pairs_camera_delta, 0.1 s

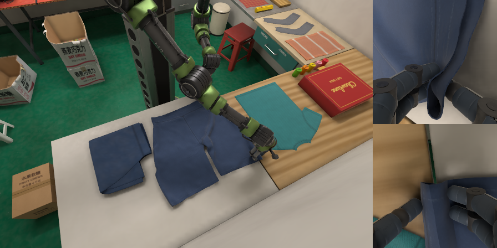R 375 162 905, 2 62 79, -92 31 -22, 26, tips 0 -22 145, 12 21 146, -12 22 146. L 118 -144 1058, 5 94 33, -36 -29 89, 0, tips 0 6 146, 12 -4 147, -12 -6 148. Base. Camera 865, 5 -50 -87

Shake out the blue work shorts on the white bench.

R: position x=-1 y=+1 z=+3 rotation rx=+0.1 ry=+0.1 rz=+0.0 grip=-5 thumb thumb_x=+0 thumb_y=+4 thumb_z=-1 index index_x=+0 index_y=-3 index_z=+0 middle middle_x=+0 middle_y=-3 middle_z=+0 | L: position x=+0 y=+0 z=+0 thumb thumb_x=+0 thumb_y=-31 thumb_z=-21 index index_x=+0 index_y=+25 index_z=-15 middle middle_x=+0 middle_y=+28 middle_z=-15 | base forward=+0 left=+0 turn_left=+0.0
